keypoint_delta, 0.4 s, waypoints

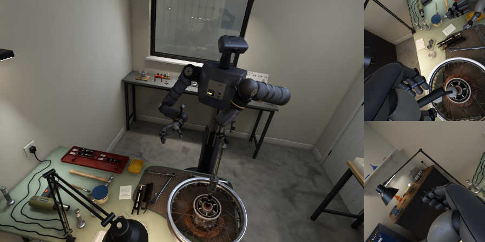R 22 678 875, 25 9 -96, -97 2 -25, 78, tips 15 0 124, 21 93 126, 4 93 125, -12 94 122, -28 95 107. L 250 503 723, 34 94 5, 93 -34 15, 35, tips 15 -22 125, 21 -72 125, 4 -71 125, -13 -72 122, -27 -74 109. Base. Camera 1157, 6 54 84, 99 -11 0

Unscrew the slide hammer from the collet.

R499500500506499502498499498t500499500i500500500m500500500r500500500l500500500 L500522512505499462496502492t500500500i499500500m500500500r500501500l500500500 B500500500
